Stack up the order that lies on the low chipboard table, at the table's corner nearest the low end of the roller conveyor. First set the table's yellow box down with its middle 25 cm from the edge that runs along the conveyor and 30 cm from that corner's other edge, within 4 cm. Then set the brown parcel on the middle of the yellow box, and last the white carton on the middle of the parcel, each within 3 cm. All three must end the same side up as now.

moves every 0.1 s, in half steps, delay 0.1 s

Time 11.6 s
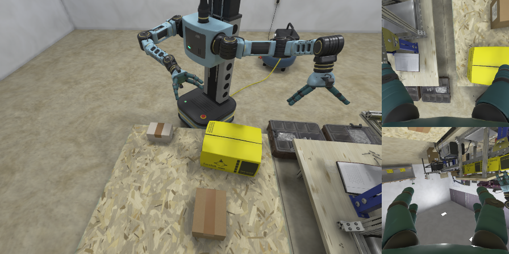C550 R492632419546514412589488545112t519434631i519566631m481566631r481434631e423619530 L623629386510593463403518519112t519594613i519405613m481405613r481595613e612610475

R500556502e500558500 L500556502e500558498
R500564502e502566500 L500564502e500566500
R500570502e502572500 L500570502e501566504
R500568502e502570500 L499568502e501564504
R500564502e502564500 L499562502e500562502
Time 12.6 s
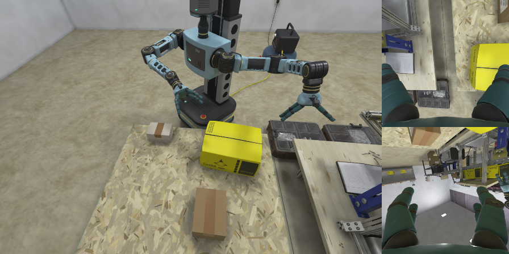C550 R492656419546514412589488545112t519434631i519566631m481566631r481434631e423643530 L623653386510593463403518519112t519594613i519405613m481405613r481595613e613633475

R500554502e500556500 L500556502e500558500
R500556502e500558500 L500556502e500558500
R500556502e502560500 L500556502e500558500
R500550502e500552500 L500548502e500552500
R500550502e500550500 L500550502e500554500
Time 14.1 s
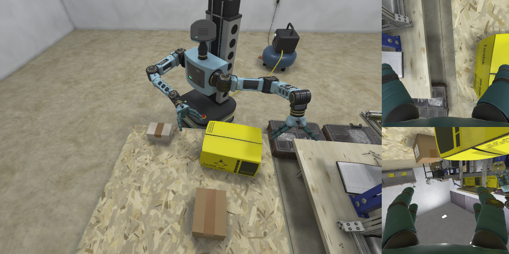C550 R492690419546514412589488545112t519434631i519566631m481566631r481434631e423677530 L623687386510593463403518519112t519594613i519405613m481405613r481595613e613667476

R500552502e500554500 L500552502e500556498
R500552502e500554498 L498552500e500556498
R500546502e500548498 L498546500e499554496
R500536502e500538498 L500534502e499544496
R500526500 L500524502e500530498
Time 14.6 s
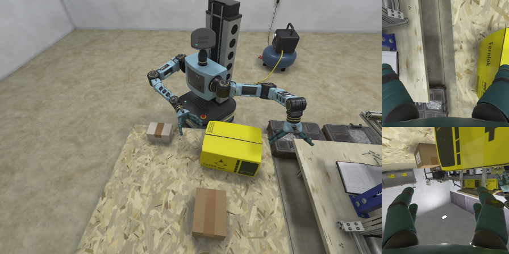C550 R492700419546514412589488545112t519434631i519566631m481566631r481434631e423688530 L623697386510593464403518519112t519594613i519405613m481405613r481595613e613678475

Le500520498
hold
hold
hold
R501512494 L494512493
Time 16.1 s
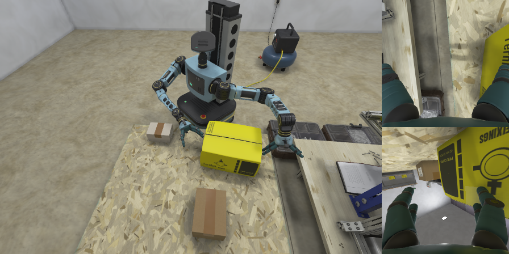C550 R494723415546513412588488545112t519434631i519566631m481566631r481434631e429708529 L619721384510593464404518520112t519594613i519405613m481405613r481595613e613689478

R527510494 L472508511
R527504494 L472502511
R527500494 L469500509t500503497
R525500492i500503499 L475502506t500506494r500505495
Ri500505498m500504498 Lt500509491r500508491
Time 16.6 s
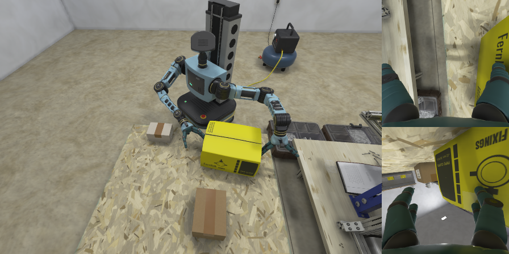C550 R497725415548513413588487546112t519434631i519562632m481562632r481434631e432710528 L615722386509592463403517519112t519586620i519405613m481405613r481587620e613690480

R521500491i500507498m500506498 Lt499513488r500512488
Ri500508497m500507498 Lt499516486r500514486
Ri500509497m500509497 L488504501t499517484r500516485
Ri500510496 Lt499518482r500517484
R519492493i500511496m500510496 L486496501t499519480r500518482
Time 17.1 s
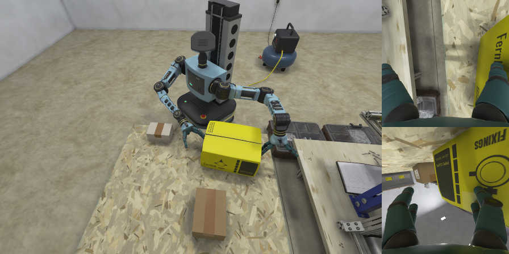C550 R498725414549513414587487548111t519434631i519561633m481561633r481434631e432709527 L615722386509593463403517518112t519586621i519405613m481405613r481586620e613690480

R519480493i500512496m500511496 L484482502t499520478r500518480
R521466491499508502500i500513495m500512496 L480468494t499520477r500519479
R522452489498510500500 L477454483498508500500t499521476r500519477
R522448487500514498500i500514494m500512495 L476448467499512504500t499522474r500520476
R522458480501516498500m500513494 L472456451499516506500r500521474
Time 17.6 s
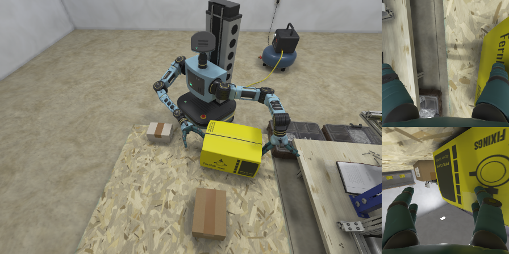C550 R497722414548513413588489546112t519434631i519562633m481563633r481434631e431707527 L615719384513592463404520518112t519587619i519405613m481405613r481588619e613689478

R521470477501518498500i500514493 L469470437502520508500r500522473
R523480474501520498500i500514493m500512494 L466480432502520508500r500522472
R523486474500522498500i500514493 L463484431502522508500r500523471
R525490474500522498500m500511495 L464488433502520508500r500523469
R525492474500522498500 L464490433502522508500
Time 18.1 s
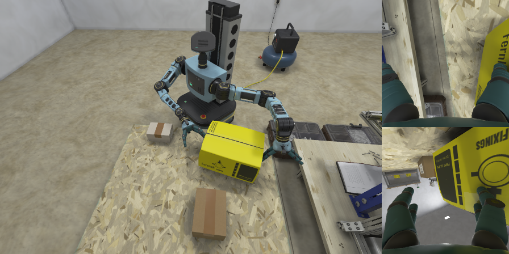C550 R497718410540513410591489539112t519434631i519566631m481567631r481434631e434706525 L612715370510592462406521526112t519589618i519405613m481405613r481589618e610685466

R524494472501522498500 L462494435500520508500t499520475
R527498473501522498500m500509496 L463496437500520510500
R524504472501522498500m500508496 L462502441502520510500
R525512476500520498500 L463510449502518510500t499519476
R524522478m500507497 L467518465502516510500t499519477
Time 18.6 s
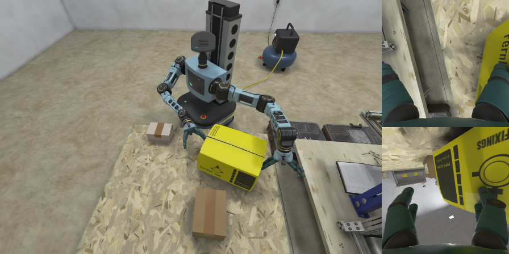C550 R498719406532513406594489531112t519434631i519567630m481568630r481434631e439710523 L609717356507592462409521534112t519590617i519405613m481405613r481590617e605684453

R525526484500514498500i500510495 L473522480
R522524487i500510496 L478522495t499518478r500523469
R522516491m500507497 L480516503
R522506491 Lt499517479
R522500489501510498500 Lt499516480
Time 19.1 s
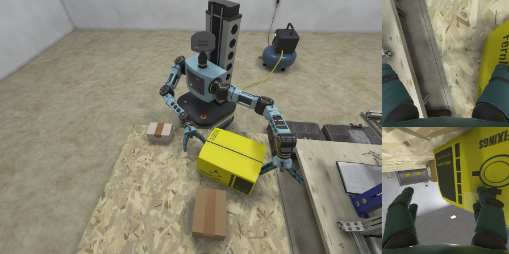C550 R498725405530513405595489528112t519434631i519566631m481565631r481434631e443715523 L607722351505592461409520537112t518591616i519405613m481405613r481591616e602684448

Lt499515481
R522498489 L479502507t499514482
Rm500509496 Lt499513483
R522498491m500509496 L481500507500508502500t499512484
R516496496 L490500502t499512485
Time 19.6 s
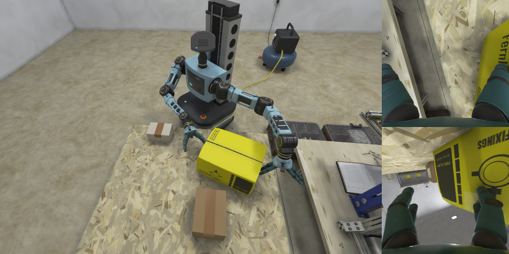C550 R498725405530514406595487528112t519434631i519566632m481566631r481434631e443715523 L607722351503592462409518537112t519591617i519405613m481405613r481590617e601684447

R507496503i500512494 L501500496t499511486r500523469
R494496512m500510496 L516500490t499510487
R482496521 L529498483t499508488
R475496526 L535492484t500504494
R469498526i500502499m500500499 L535492484t501501499r500512481
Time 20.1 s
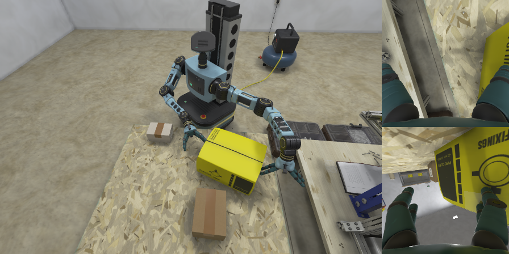C550 R496725407527514405596487526112t519434631i519574627m481573629r481434631e442716524 L610723349501593462410517540112t518596612i519405613m481405613r481600607e600684445

R464498521504508499500i500493503m500494502 L524480488t501497503r500500499
R455496519508510498500i500491504m500492503 L511458493r500496504
R442494518512516497500i500492504 L495428497r500495505
R433494520516518496500i500495502 L481402496498498500500
R429494521519520493500 L455392492495496503500
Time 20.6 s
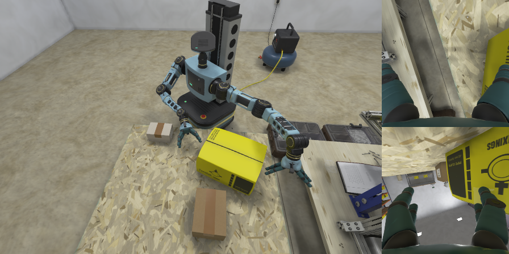C550 R488725411521518404597486518112t519434631i519568630m481567631r481434631e436716528 L613715347501593462410517541112t519595613i519405613m481405613r481596612e595683440

R427494521519522495500 L431394487494492508500
R425496520521522495500 L403418482490490511500
R426496519521522495500 L383446476488490511500
R428494517521522495500 L368480473486490511500
R430494516522522497500e473458506 L362506473487490513500
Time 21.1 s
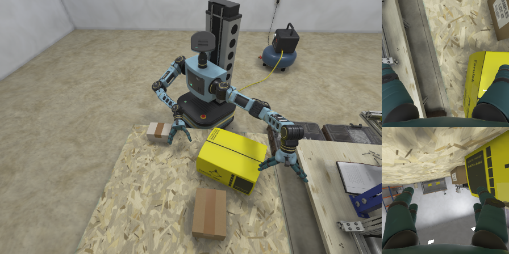C550 R472725415507531405598480501112t519434631i519566631m481566631r481434631e428711531 L597698343498590457407514535112t519595613i519405613m481405613r481593614e591681436

R430492516522522497500e475458506 L360522473485488514500
R432492516522520499500 L360530471485490516500
R432492516522520497500 L362534471485490514500
R434494515522520499500 L361534469485490514500
R433494514522520499500 L361534467485490514500
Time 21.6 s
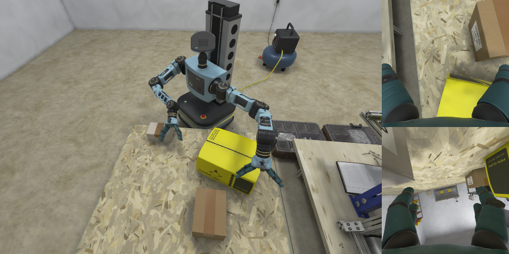C550 R458724418495545411597480484112t519434631i519566631m481566631r481434631e422703533 L569703336495585448404510526112t519595613i519405613m481405613r481593614e590681435

R435492513522520499500 L362532464485492514500
R435492511524520498500 L363532460484492512500
R437490511524520498500 L365530458484492512500
R437492511524520498500 L366530453484490510500
R439492510525520500500 L367528449484490510500e416512456
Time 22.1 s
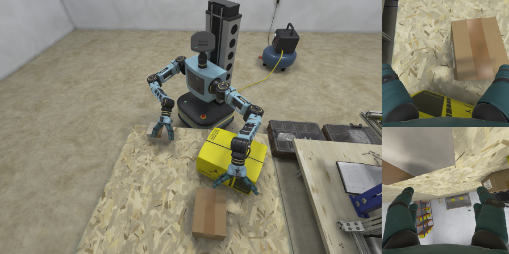C550 R444723420483559421593483468112t519434631i519566631m481566631r481434631e421697533 L542709328492579439402504518112t519595613i519405613m481405613r481593614e582683428

R438492508525520500500 L374524445483492508500e408510458
R438490506525518500500 L384520443483492508500e403508463
R438492506525518500500 L406514450485494506500
R440490506525516500500 L429508459487496505500
R448490506523516501500 L457502475
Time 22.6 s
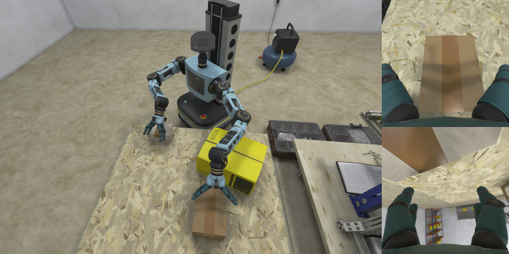C550 R431722422474571435588489453112t519434631i519566631m481566631r481434631e422691531 L519714316492572432401501512112t519595613i519405613m481405613r481593614e563685420

R458490504519512502500
R472494504513508501500
L498498500
R494498501
hold
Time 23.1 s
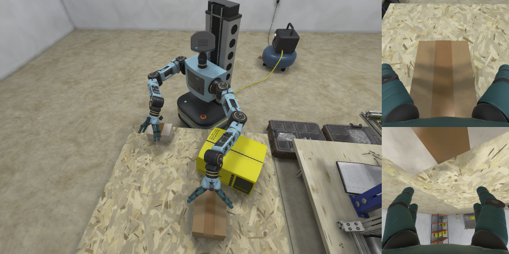C550 R424721423470578445585495447112t519434631i519566631m481566631r481434631e425688528 L515714314492570429401500512112t519595613i519405613m481405613r481593614e557686419

hold
hold
L504510501
L507522503500498500500
L509536502
L509540504
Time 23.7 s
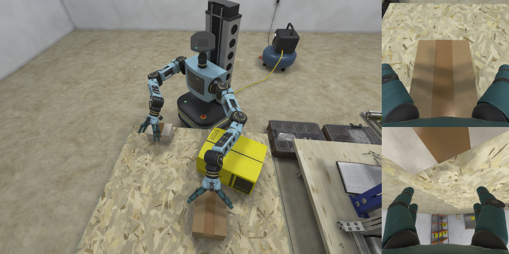C550 R424721423470578445585495447112t519434631i519566631m481566631r481434631e425688527 L515716314492570429401500511112t519595613i519405613m481405613r481593614e558686419

L507542503
L503538503
L500532502
L497524503
L483516506500502500500
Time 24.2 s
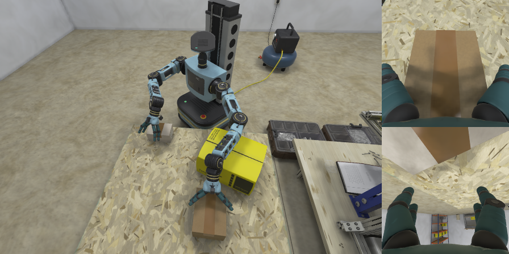C550 R424721423470578445585495447112t519434631i519566631m481566631r481434631e425688527 L517724314492570429401500511112t519595613i519405613m481405613r481593614e559689419

L464514513502506500500m500501501
L439510520504508499500m500503502
L417508530504512501500m500506505
L404506537504512501500m500507506r500502499
L399506544504514501500m500505504
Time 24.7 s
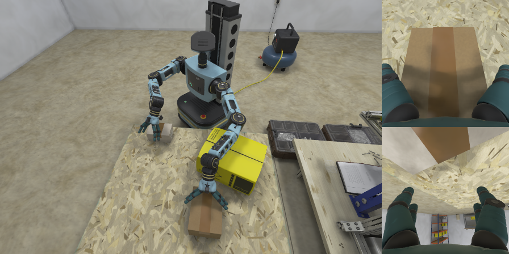C550 R424721423470578445585495447112t519434631i519566631m481566631r481434631e425688527 L509726317490572431401501515112t519595613i519405613m481404611r481594613e556689419

L401506550504514501500e472500496
L402506556505514503500r500497503e479498499
L406508563505516503500r500496504
L411508568505516503500m500501501r500495505
L419508574504516501500m500501500
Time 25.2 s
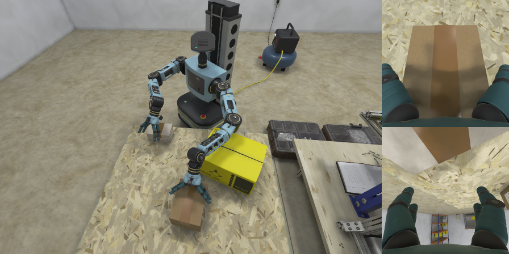C550 R424721423470578445585495447112t519434631i519566631m481566631r481434631e425688527 L490726327485574435403501524112t519595613i519405613m481407614r481597610e551689418

L422508580506516501500r500495504
L427508585506516501500m500501501
L435508589506516501500
L442508594504516501500r500497502
L449508598506516499500r500499501e515498503
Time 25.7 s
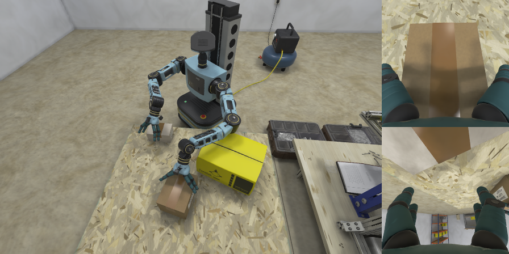C550 R424721423470578445585495447112t519434631i519566631m481566631r481434631e425688527 L475726342478577440406501535112t519595613i519405613m481404612r481593614e550690418

L456508603506516499500
L463508605506516499500m500504504r500501500
L471508605506516499500m500505504
L476508606506514499500r500498501
L480508609506514499500m500505504r500497502
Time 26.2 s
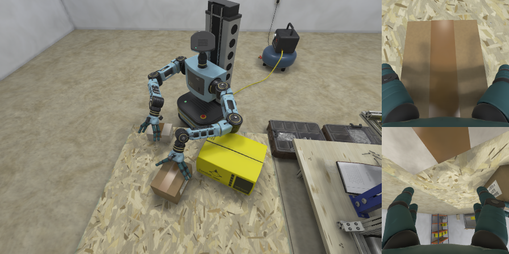C550 R424721423470578445585495447112t519434631i519566631m481566631r481434631e425688527 L467726362473579445411501545112t519595613i519405613m481404611r481596612e553690418

L487508610506514499500
L491508609506514499500r500495504
L496508608506512499500
L500508595504510499500
L502508578502508500500m500502501
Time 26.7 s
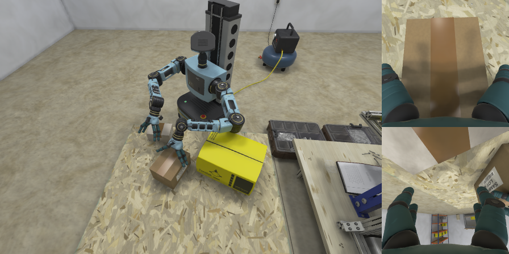C550 R424721423470578445585495447112t519434631i519566631m481566631r481434631e425688527 L464727383470582451415501553112t519595613i519405613m481406613r481593614e556690419

L502508551502506501500
L500508527
Lm500501501
Lr500499500
hold
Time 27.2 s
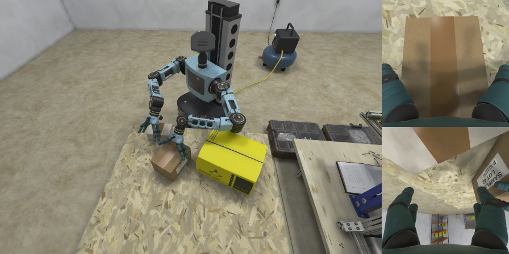C550 R424721423470578445585495447112t519434631i519566631m481566631r481434631e425688527 L464727393468582453418500557112t519595613i519405613m481405612r481593614e557690419

Lr500501499
R500500500 L503504503502500501500
R501504498 L507498503507504504500m500504503r500502498
R504508493 L511486502516508507500r500502498
R508512490 L516474498526512513500m500504503
R509514488498498500500 L518464496533516517500
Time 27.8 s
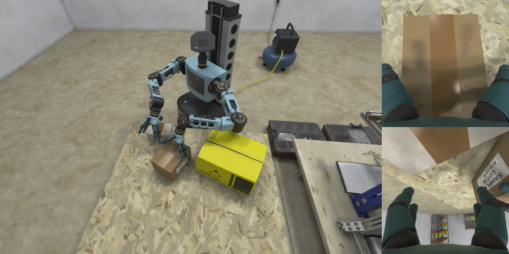C550 R424722422470578445585495447112t519434631i519566631m481566631r481434631e425688527 L465726393466585459419496559112t519595613i519405613m481408615r481593614e559690419

R509516486 L519458492539518520500m500499499
R509516486498498499500 L519456492541518519500m500496497
R509516486 L518458488544518521500r500502499
R509516486500498498500 L515458486544516522500
R509516486500496500500 L513462485544516522500m500499499
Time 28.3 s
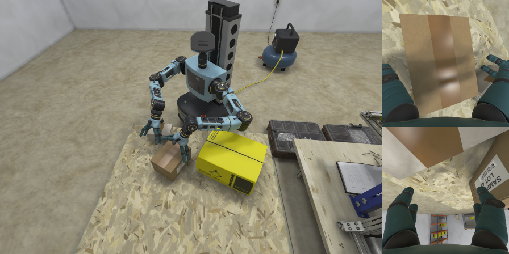C550 R426725419471578444585494448112t519434631i519566631m481566631r481434631e428689525 L468718392452587488429469563112t519595613i519405613m481406614r481594613e565687421

R509516488 L512468483544514522500e500496498
R507514488498498500500 L510472483544512521500
R506512488 L508476482542510521500
R507512488498498499500 L508478480542508521500
R506512490 L507482478540506521500
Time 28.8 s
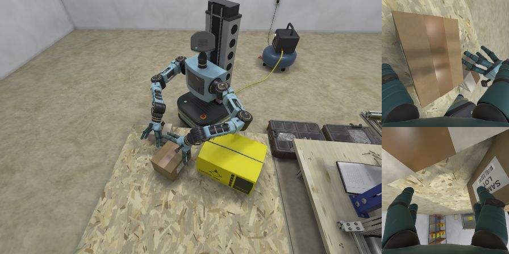C550 R428729416472577443586494449112t519434631i519566631m481566631r481434631e431691523 L470712389439577519441441555112t519595613i519405613m481406613r481595613e565687421

R506512490 L507484476540504521500
R508510490500498500500 L506488474540504521500
R508510490 L506490472540502521500
R508510492 L501502477535502518500
R510508491 L491520488528500514500
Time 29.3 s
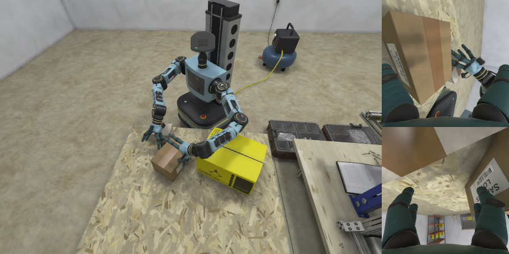C550 R429731414473578443586494450112t519434631i519566631m481566631r481434631e434692521 L471709384430559541454419537112t519595613i519405613m481406613r481595613e560689419

R514506491498498500500 L482528500519500510500
R520502487 L474526512
R523500486 L471516517
R523498486 L472506519
R518498490 L477500518
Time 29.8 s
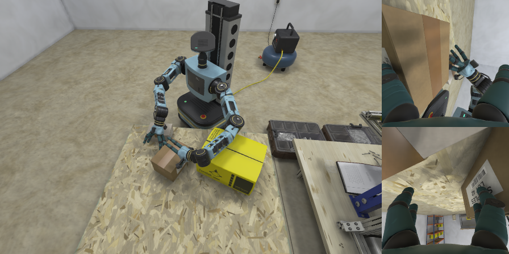C550 R432732411473577442587493451112t519434631i519566631m481566631r481434631e437692519 L468713385427550547459413527112t519595613i519405613m481406613r481595613e555693419

R515498492 Li500501501
Ri500506498m500505498 Li500503502
Ri500508497m500508497 Li500504504
Ri500510497m500510497 Li500506505m500503503
Ri500511496m500511496 Lm500504503
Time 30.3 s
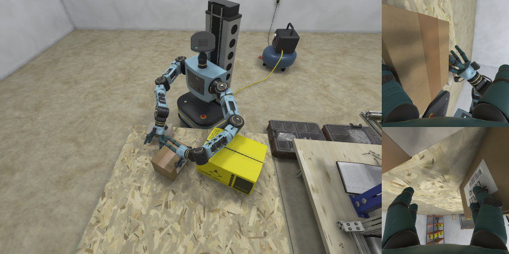C550 R434732410473577442587493451109t519434631i519559633m481559633r481434631e439692518 L466714386428552546457415529112t519595613i519403610m481403611r481595613e554693419

Ri500513496m500512496 Li500506505m500504504
R508494498i500513495m500513495e509488494 L492490508e498492500
R508480498i500514494m500514494e509476494 L492478508m500504503e498480500
R508464498i500515493m500515494e511460493 L492462508i500505504e498466500
R510444498i500516493m500516493e509448496 L494446508e496452501
R510430498i500517492m500517492e509436496 L492430508i500505504e496442499
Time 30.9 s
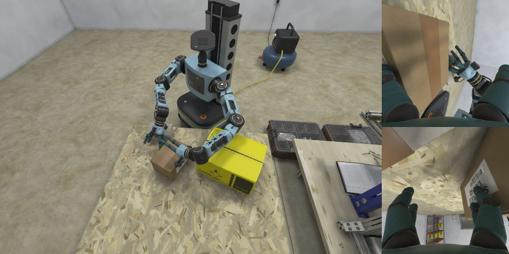C550 R433730410473577443587494451110t519434631i519560633m481560633r481434631e439689518 L466711386428552546456415529112t519595613i519405612m481405612r481595613e555690419

R512420497i500518492m500518492e507430496 L492420508m500503503e496438499
R512426497i500519491m500518491e507436496 L492426510e496444499
R512430497i500519491m500519491e507440496 L492430510i500505504e496446499
R510436498i500519491e507442496 L492438510e496448501
R510434498i500518491m500518491e507440496 L490436509i500507505e496446499
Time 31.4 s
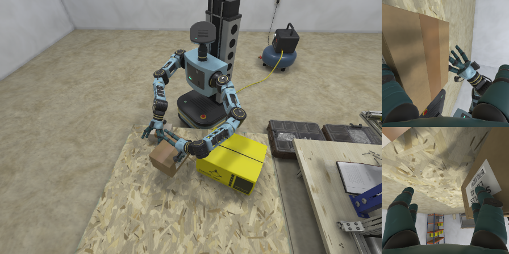C550 R433717410472577443587494451112t519434631i519563632m481563632r481434631e439676518 L466698386428553545456415529112t519595613i519404611m481404611r481595613e555677419

R510442498i500518491m500518491e507448496 L490444511m500506505e494454499
R512442497m500518491e507448496 L490444511e494454499
R512444499i500518491e509450496 L490446511i500507505m500506505e496454501
R514440497i500519490m500519490e509444496 L490442511e494450499
R514440497e509442496 L490442511m500505504e496448499
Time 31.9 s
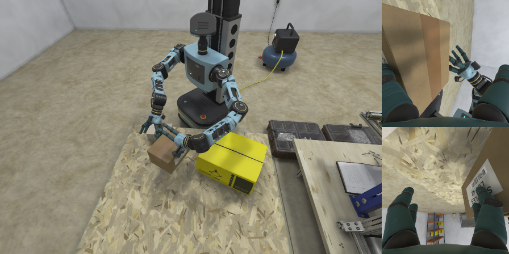C550 R433706410472577443587495450112t519434631i519565632m481564632r481434631e439665518 L466687385428553545456415529112t519595613i519406613m481406613r481595613e555666419

R514446497e509446496 L488448511e496452501
R514458497m500519490e509458496 L488460511e496462501
Ri500519489 L489476513
hold
Rm500520489
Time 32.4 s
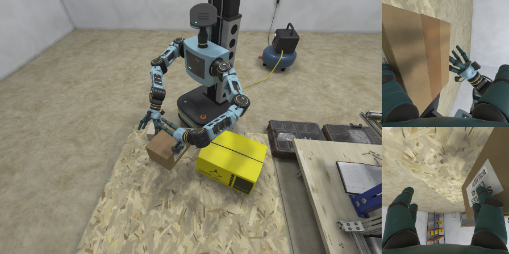C550 R433697410472577443587495450112t519434631i519565632m481565632r481434631e439655518 L466678385428553545456415529112t519595613i519406613m481406613r481595613e555656419

hold
Ri500520490
hold
Rm500520490 Li500505504
R520486497 L494488512
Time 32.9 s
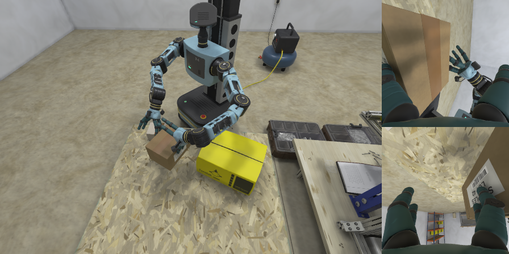C550 R433697410472577443587495450112t519434631i519566631m481566631r481434631e439655518 L466678385428553545455415529112t519595613i519406613m481406613r481595613e555656419

R529472499497498497500 L503474514
R541454501497496495500m500519489 L516454515
R552436502494496493500 L526436516m500505504
R563426504494494491500 L539424518
R573424504493492489500 L550420521
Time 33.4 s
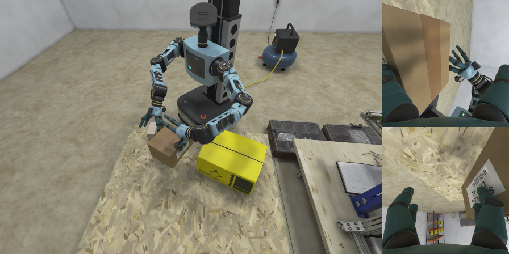C550 R437690411474577442587493451112t519434631i519566631m481566631r481434631e438653518 L470671386428553545455415529112t519595613i519405612m481405612r481595613e558654419

R583428505491490486500 L561420523506504507500i500506505
R594434505490488484500 L571426522
R602444505488486482500 L579434523506506509500
R610454505485482481500 L588444525i500507505m500506505
R616470504485480479500e505506497 L594456525
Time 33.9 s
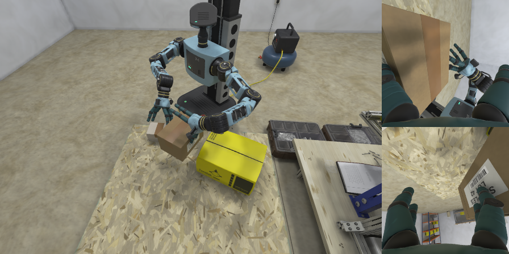C550 R452678412484576437589483457112t519434631i519566631m481566631r481434631e437650519 L486657388429553546455415530112t519595613i519405612m481405612r481595613e567650422

R620486505484480475500i500518490e505514497 L599470526506506507500
R622500502484480475500m500519490 L599484526
R622512502484478475500 L599496526i500507505
R620522503482478475500 L595506527506506509500m500507506
R617530501484480477500i500517490 L593514528
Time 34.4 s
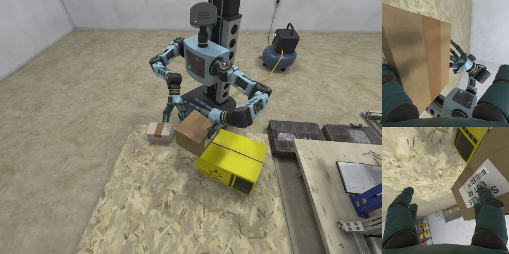C550 R474677413504570428590466472112t519434631i519567631m481567631r481434631e437653519 L508653391430554546456416530112t519595613i519405612m481405612r481595613e581647428

R613538502484480477500 L586522525
R607542500487482480500m500516491 L580528524m500508507
R598548500488484482500i500514492 L571536522506504509500i500507506e539494536
R588554500491488486500i500512493m500514492 L561542523m500509508
R574556499493490489500i500509495m500511494 L546548520506504509500i500508506m500510508
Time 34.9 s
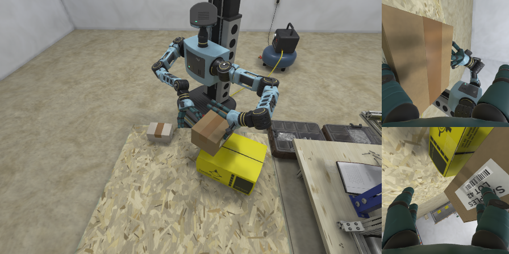C550 R494685414524559423586450488112t519434631i519573627m481572628r481434631e439664520 L527659394430554548457416531112t519595613i519404612m481403610r481595613e592643437

R559556498496492493500i500507497m500509495 L535550518506504507500m500511509
R545552498499496496500i500504498m500507496 L520546516i500509507m500512510
R534546498500498498500i500502499m500505497 L510540516m500512510
R526538496i500500501m500503498 L501534514m500512510
R519530495i500499501m500502499 L495528514m500513510
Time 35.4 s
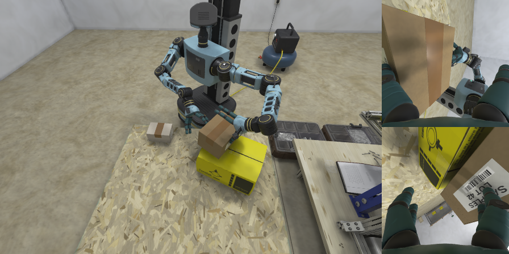C550 R502696414532554422583444496112t519434631i519574627m481573628r481434631e442672521 L535668395431553549457416532112t519595613i519406613m481404611r481595613e596642441

R513522495i500498501m500501499 L492520510
R511510495i500498501m500502500 Lm500513510
Ri500499500m500504499 L488504511m500513510
Ri500501500m500506498 Lm500512509
Ri500503499
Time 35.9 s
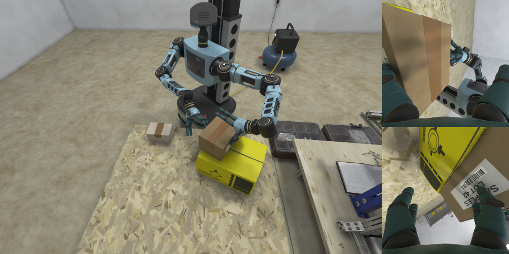C550 R503700414533553422583444496112t519434631i519565631m481564632r481434631e443674521 L535672395431554549457416532112t519595613i519406613m481406613r481595613e596642441

Rm500509496
R508500498m500510496 L492500510i500506505
R497500505m500511495 L500498502
R483500516 L513496493
R466498529i500504498m500511495 L523482484506500507500i500505504
R450496540i500502499 L528468481500500502500m500508506
R432498551i500499501m500498501e434500542 L519466485491500490500i500497497m500504502
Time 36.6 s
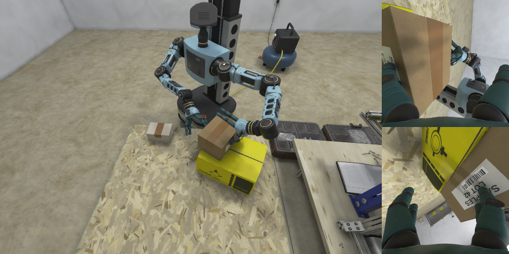C550 R501700416532554422583445495112t519434631i519568630m481571629r481434631e441674522 L537671394430552550459414531112t519595613i519411617m481412618r481595613e596643440

R420500562i500497501m500494503 L505476495485500479500i500495496m500494496
R408500571m500493503 L490488502479500470500i500495496m500490493
R397500579500498500500 L485498508476500467500m500491493
R391500585500496500500 L483504508473500465500
R386500590 L483508508473500465500
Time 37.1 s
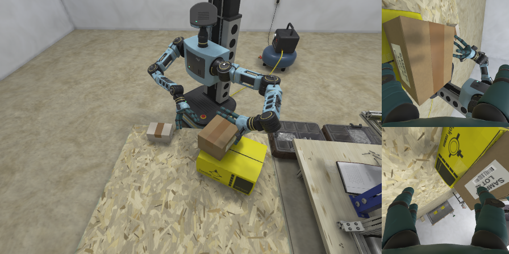C550 R485700428531555422584445494112t519434631i519566631m481567631r481434631e425675534 L538667392438565544448424539112t519595613i519406613m481407615r481595613e595642440

R382500593 L483510508473500465500
R380500594502496500500 L485512506471500466500
R380500594 L485516506471502464500
R380500594502496500500 L485520506471502464500
R382500593500496500500 L485524506470500462500
